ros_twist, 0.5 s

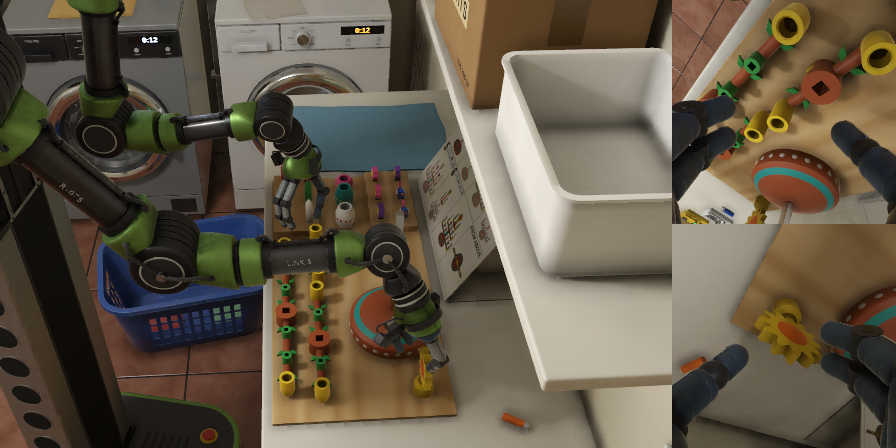R 689 -117 150, 5 14 -99, -77 63 5, 48, tips 0 -33 145, 12 32 146, -12 32 146. L 415 219 140, 6 -36 -93, 60 76 -25, 63, tips 0 41 146, 12 -40 147, -12 -40 147. Base. Camera 707 -1022 1233, -13 74 -66, 99 17 0

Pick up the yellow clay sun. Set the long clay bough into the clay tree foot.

right_twist: {linear: {x: 0.031, y: 0.037, z: 0.025}, angular: {x: -0.02, y: -0.08, z: 0.90}}
right_gripper: {position: 0.048}
right_thumb: {thumb_x: 0.000, thumb_y: 0.000, thumb_z: 0.000}
right_index: {index_x: 0.000, index_y: 0.000, index_z: 0.000}
right_middle: {middle_x: 0.000, middle_y: 0.000, middle_z: 0.000}
left_twist: {linear: {x: 0.001, y: -0.200, z: -0.033}, angular: {x: -0.06, y: -0.33, z: -0.94}}
left_gripper: {position: 0.064}
left_thumb: {thumb_x: 0.000, thumb_y: 0.000, thumb_z: 0.000}
left_index: {index_x: 0.000, index_y: 0.000, index_z: 0.000}
left_middle: {middle_x: 0.000, middle_y: 0.000, middle_z: 0.000}
cmd_vel: {linear: {x: 0.000, y: 0.000}, angular: {z: 0.000}}
